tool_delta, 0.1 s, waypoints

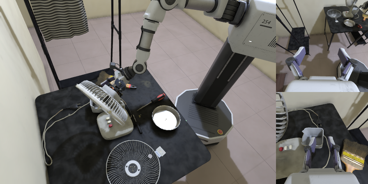R -107 680 581, -79 59 -20, -25 0 97, 38. L 844 472 279, -81 51 -28, -31 2 95, 96. Camera 1533, 8 77 64, 100 -10 0

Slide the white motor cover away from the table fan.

R499500508500499500497 L499499500
